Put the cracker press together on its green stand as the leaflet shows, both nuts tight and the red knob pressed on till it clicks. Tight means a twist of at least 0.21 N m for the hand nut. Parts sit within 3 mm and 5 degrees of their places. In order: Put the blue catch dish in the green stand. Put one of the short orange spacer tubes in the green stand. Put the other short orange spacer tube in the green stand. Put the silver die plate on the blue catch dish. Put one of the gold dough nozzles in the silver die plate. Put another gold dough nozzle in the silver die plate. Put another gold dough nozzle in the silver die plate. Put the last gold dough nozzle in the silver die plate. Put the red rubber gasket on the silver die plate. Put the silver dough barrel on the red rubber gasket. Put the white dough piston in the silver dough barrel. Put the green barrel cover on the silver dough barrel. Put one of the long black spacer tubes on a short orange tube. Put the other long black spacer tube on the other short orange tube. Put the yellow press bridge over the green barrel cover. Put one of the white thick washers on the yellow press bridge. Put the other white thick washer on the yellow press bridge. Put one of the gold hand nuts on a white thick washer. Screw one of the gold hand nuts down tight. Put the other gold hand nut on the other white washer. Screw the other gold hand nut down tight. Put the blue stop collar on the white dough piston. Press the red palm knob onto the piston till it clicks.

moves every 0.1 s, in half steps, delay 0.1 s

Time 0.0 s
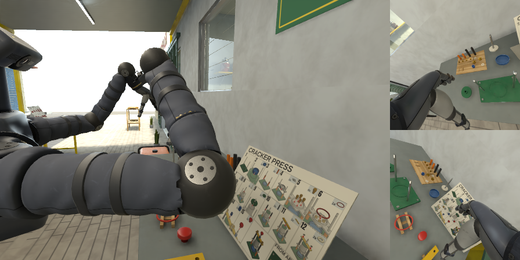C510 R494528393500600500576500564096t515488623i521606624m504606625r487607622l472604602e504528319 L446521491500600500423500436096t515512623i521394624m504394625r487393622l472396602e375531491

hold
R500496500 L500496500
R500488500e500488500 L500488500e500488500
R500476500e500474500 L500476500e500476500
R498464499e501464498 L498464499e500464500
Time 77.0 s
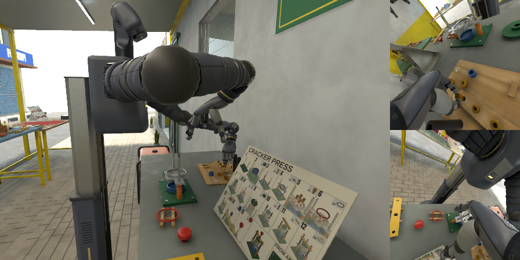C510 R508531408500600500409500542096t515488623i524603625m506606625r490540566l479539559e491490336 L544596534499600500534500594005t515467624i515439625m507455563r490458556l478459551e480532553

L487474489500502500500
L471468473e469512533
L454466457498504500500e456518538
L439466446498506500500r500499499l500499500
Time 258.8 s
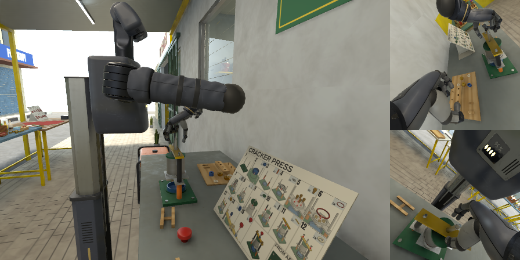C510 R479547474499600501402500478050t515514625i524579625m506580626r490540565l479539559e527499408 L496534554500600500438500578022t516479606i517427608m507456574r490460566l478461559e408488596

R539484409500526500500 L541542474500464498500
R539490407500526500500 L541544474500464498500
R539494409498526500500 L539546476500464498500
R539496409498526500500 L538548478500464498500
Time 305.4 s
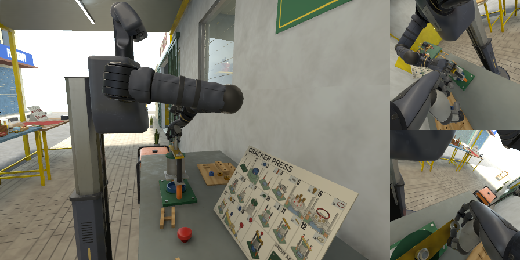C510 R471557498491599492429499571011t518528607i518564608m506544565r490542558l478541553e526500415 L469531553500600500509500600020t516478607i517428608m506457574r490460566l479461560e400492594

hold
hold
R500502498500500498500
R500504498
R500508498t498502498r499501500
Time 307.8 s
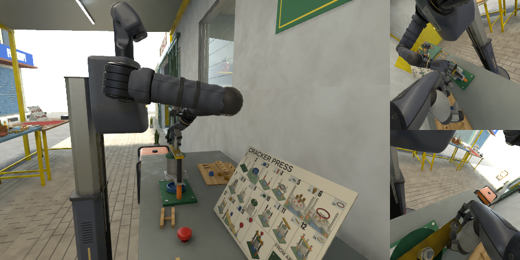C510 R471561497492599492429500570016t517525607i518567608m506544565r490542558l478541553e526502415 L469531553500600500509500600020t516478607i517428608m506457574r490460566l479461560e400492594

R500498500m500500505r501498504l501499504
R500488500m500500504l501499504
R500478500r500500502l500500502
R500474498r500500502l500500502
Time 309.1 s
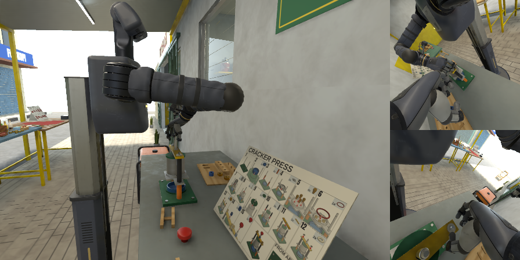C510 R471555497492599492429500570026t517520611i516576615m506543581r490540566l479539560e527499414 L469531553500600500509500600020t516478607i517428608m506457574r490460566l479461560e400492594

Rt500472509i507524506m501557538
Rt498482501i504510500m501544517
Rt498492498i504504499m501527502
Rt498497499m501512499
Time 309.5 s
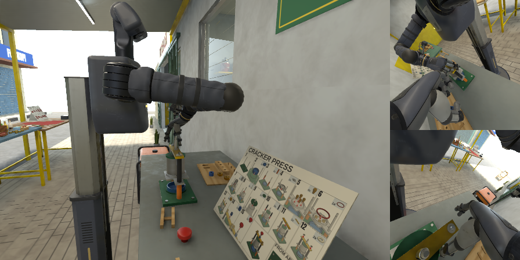C510 R471555497492599492429500570095t517490624i522603625m506597626r490540566l479539560e527499414 L469531553500600500509500600020t516478607i517428608m506457574r490460566l479461560e400492594

hold
hold
hold
Rm500501500
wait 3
R506488501t500513501i500492501m500491500
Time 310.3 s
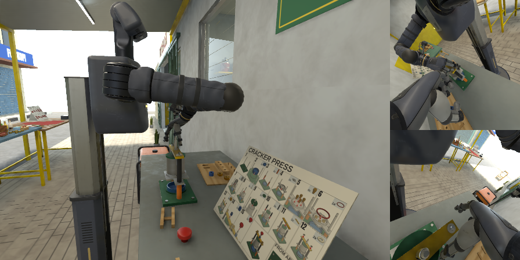C510 R471555497492599492429500570096t515488623i524606624m507606625r490540566l479539560e527499414 L469531553500600500509500600020t516478607i517428608m506457574r490460566l479461560e400492594

R516476502500502498500t500517501i500488501m500487500
R540484506500508498500i500487500m500487500
R565500511502512498500t499513500i500489500m500488500
R581520514504514498500t499513500i500488500m500488500
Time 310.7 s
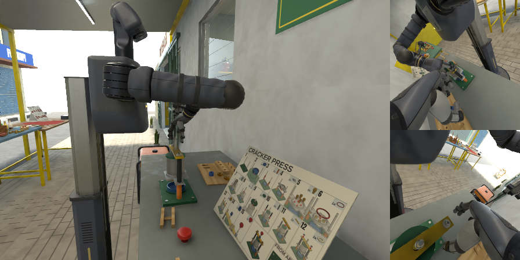C510 R475552498493599493431500572076t516503624i524594625m507595625r490540566l479539560e527497413 L469531553500600500509500600020t516478607i517428608m506457574r490460566l479461560e400492594

R589536515502516496500t500508500i500487500m500488500
R589546513502516496500t500506500i500490500m500490500
R587550515502516496500t500503500i500495500m500495500
R583552514502514496500t500501500i500499500m499500500
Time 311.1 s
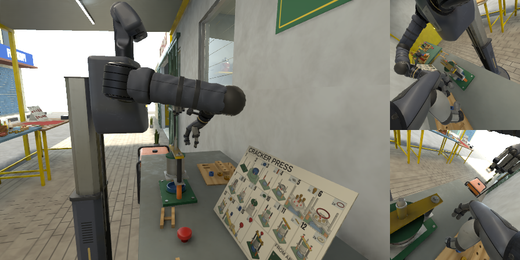C510 R494559502494600496440500580051t515514624i524579625m507581625r490540566l479539560e527501409 L469531553500600500509500600020t516478607i517428608m506457574r490460566l479461560e400492594

R581554514502514496500t500506500i500497500m500498500r500500498l500500498
R581558514503514494500t501500500i500499500m500499500r499500500l501500500
R581558514503514494500t500505500i500497500m500496500r500500499l500500499
R579560512502516496500t500498500i500501500m500499500r500500501l500500501
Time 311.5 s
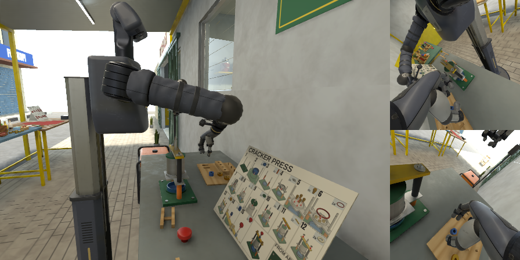C510 R515573506496600498450500587045t515518624i524576625m506578625r490540565l479539559e525508410 L469531553500600500509500600020t516478607i517428608m506457574r490460566l479461560e400492594

R577562514502514496500r500500501
R575564514500514496500
R571564513500514496500
R563562510503512494500
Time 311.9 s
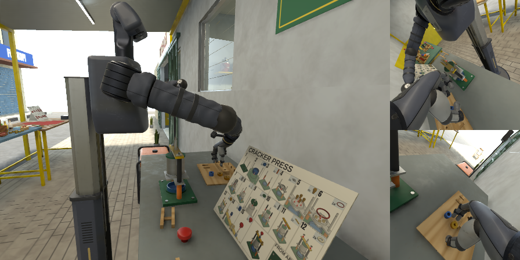C510 R532587509498600499460500592046t515516624i524577625m506577625r490540566l478539560e522516415 L469531553500600500509500600020t516478607i517428608m506457574r490460566l479461560e400492594

R551556509502510496500
R534544505
R518532504500502498500
R508516503500502496500
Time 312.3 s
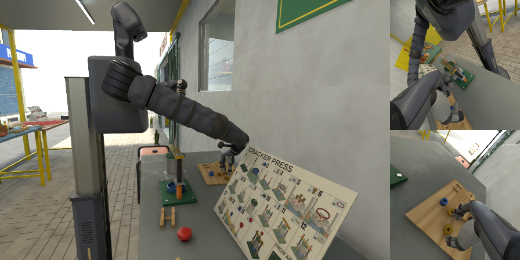C510 R542599510499600500465500594046t515516624i524577625m506577625r490540566l478539560e518523424 L469531553500600500509500600020t516478607i517428608m506457574r490460566l479461560e400492594

hold
hold
hold
R500500500
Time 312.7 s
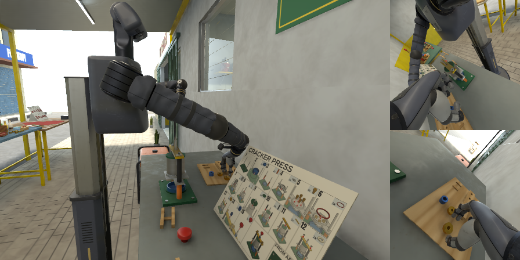C510 R543600511500600500466500594046t515516624i524577625m506577625r490540566l478539560e517524425 L469531553500600500509500600020t516478607i517428608m506457574r490460566l479461560e400492594

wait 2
R500508500
R500516500
R500522500
R500524500
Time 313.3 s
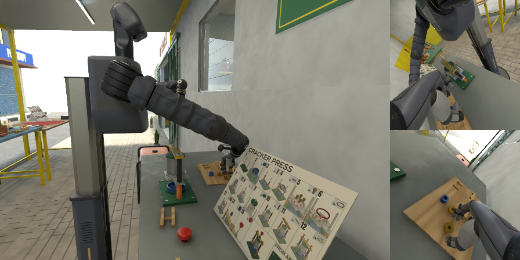C510 R543601511500600500466500594046t515516624i524577625m506577625r490540566l478539560e516525426 L469531553500600500509500600020t516478607i517428608m506457574r490460566l479461560e400492594

R500524500
R500520500t500504500i500496500m500496500
R500512498t500505500i500495500m500495500
Ri500495500
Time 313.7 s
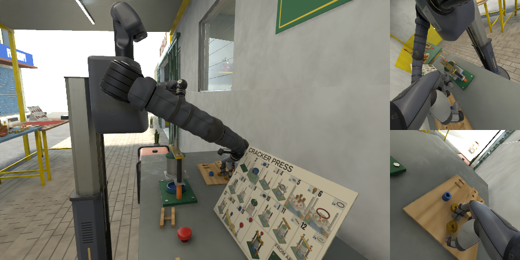C510 R543607511500600500466500594045t515517624i524577625m506576625r490540566l478539560e514528429 L469531553500600500509500600020t516478607i517428608m506457574r490460566l479461560e400492594

Rt500504500i500495500m500495500
R500500500t500504500i500495500m500495500
Rt500504500i500495500m500495500
Rt500504500i500495500m500495500
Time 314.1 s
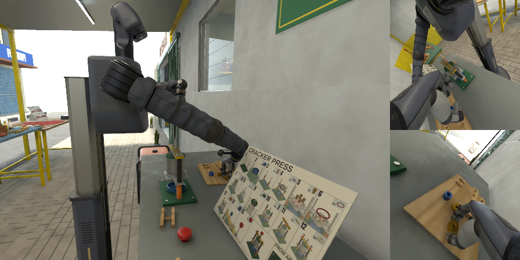C510 R543607511500600500466500594034t515522624i524571625m506571625r490540566l478539560e514528429 L469531553500600500509500600020t516478607i517428608m506457574r490460566l479461560e400492594

Rt500504500i500495500m500495500
Rt500499500i500495500m500498500
Rt500506499i499498499m500498499
Rt501513497i499496498m500496498r500500497l501500497
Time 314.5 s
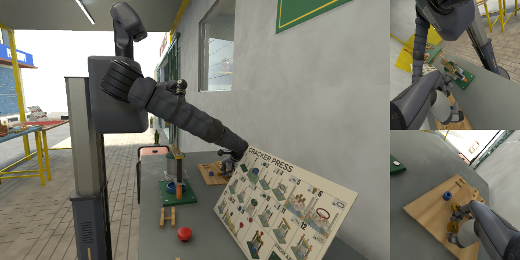C510 R543607511501600500466500594027t515524625i524566626m506566626r490540566l478539560e514528429 L469531553500600500509500600020t516478607i517428608m506457574r490460566l479461560e400492594

Rt501517496i499495498m500495498
Rt501515496i499494498r500500497
R500490500i499492498m500493497r500500497l501500498
R498480500t501514496m500492497l501500498
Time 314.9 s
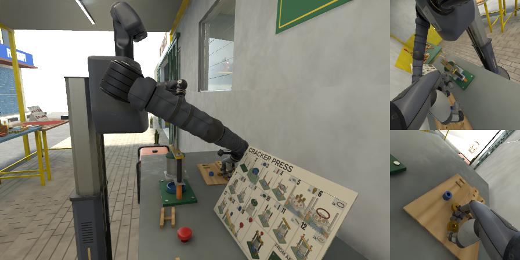C510 R543607511501600500466500594024t515527624i524566625m506566625r490540563l479539557e514528429 L469531553500600500509500600020t516478607i517428608m506457574r490460566l479461560e400492594

R500476498i499491498r500500497l500500498
R500478498t501515496r500500497l500500498
R500486500l500500498
Rt501516496r500501497l500501498
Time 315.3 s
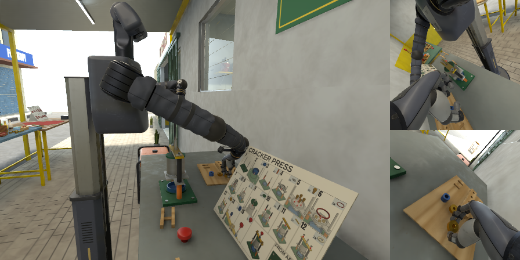C510 R543603511501600500466500594024t515526624i524565625m506565625r490540560l479540555e516526426 L469531553500600500509500600020t516478607i517428608m506457574r490460566l479461560e400492594

Rl500501498
hold
R498496500
R494484495500498502500r500501499l500501499
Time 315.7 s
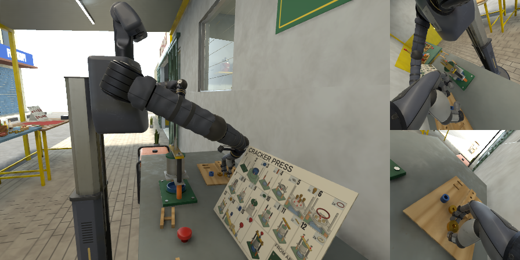C510 R543602511500600500466500594024t515526624i524565625m506565625r490541557l478541552e516526426 L469531553500600500509500600020t516478607i517428608m506457574r490460566l479461560e400492594

R491470491500494500500
R480454482500488500500
R469444471500482500500r499502499
R456436457500474500500
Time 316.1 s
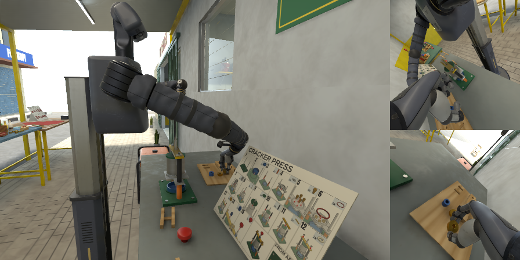C510 R539595508500600500460500592024t515526624i524565625m506565625r490542556l478541551e519522421 L469531553500600500509500600020t516478607i517428608m506457574r490460566l479461560e400492594

R445432450500468502500
R439434446500464502500
R437436445500462502500
R435440445500464502500
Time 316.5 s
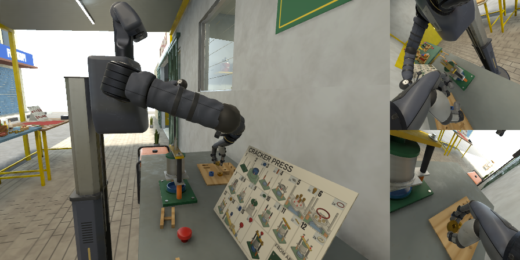C510 R529582498501600500442500581024t515526624i524565625m506565625r490543556l478542551e524515407 L469531553500600500509500600020t516478607i517428608m506457574r490460566l479461560e400492594

R437442445500464502500
R437444443500462502500
R437446443500462502500
R437448445500464502500
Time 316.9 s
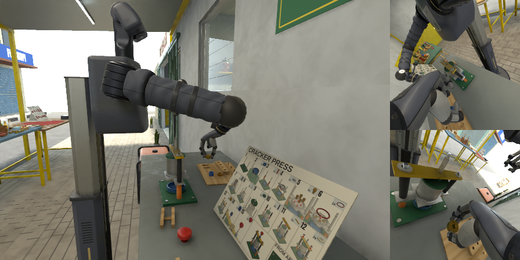C510 R514568484500600501419500559024t515526624i524565625m506565625r490543556l478542551e525509397 L469531553500600500509500600020t516478607i517428608m506457574r490460566l479461560e400492594

R435450445500464502500
R435452445500462502500
R437456445498462502500
R437458445498462502500t502517495
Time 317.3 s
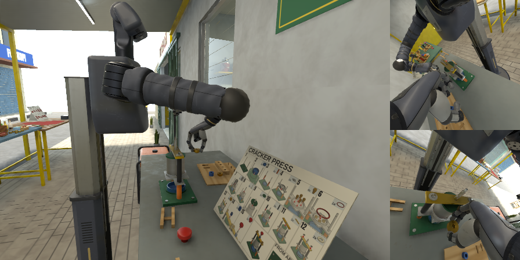C510 R500557472500600501406500535024t515526624i524565625m506565625r490543556l478542551e525504389 L469531553500600500509500600020t516478607i517428608m506457574r490460566l479461560e400492594

R437462445500464502500
R441470448500466502500
R446480452500468502500
R461500466500476502500
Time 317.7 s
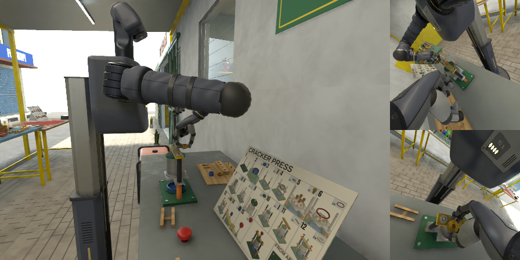C510 R486550460500600501400499509024t516527624i524565625m506566625r490543556l478542551e525500385 L469531553500600500509500600020t516478607i517428608m506457574r490460566l479461560e400492594

R478514482498486502500
R491512493
R498504498
hold
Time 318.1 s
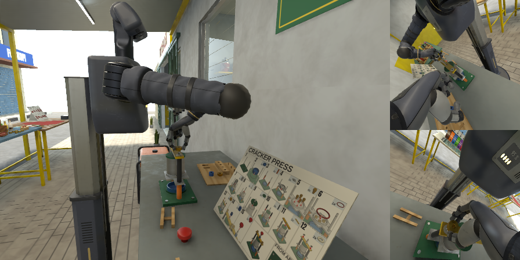C510 R482552456499600500400499500024t516527624i524565625m506566625r490543556l478542551e524501384 L469531553500600500509500600020t516478607i517428608m506457574r490460566l479461560e400492594

hold
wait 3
R502502502
R502506504498500498500
R502512502
